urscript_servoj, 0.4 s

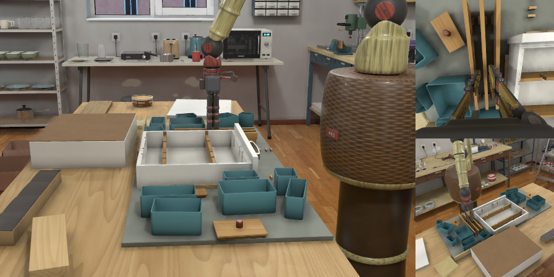R joints 44 33 37 83 0 27 -25, 441 -402 88, -1 1 -100, 32 95 0, 22. Torso joints 364. Base. Camera 1141 1201 509, -38 -89 -27, -92 39 0
servoj([0.7760, 0.5845, 0.6438, 1.4426, -0.0021, 0.4789, -0.4434])
rq_move(212)
set_torso([0.364])
set_base([0.000, 0.000, 0.0000])

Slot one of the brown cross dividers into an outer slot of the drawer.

servoj([0.7764, 0.6422, 0.6581, 1.4080, 0.0008, 0.4368, -0.4464])
set_base([0.000, 0.000, 0.0001])
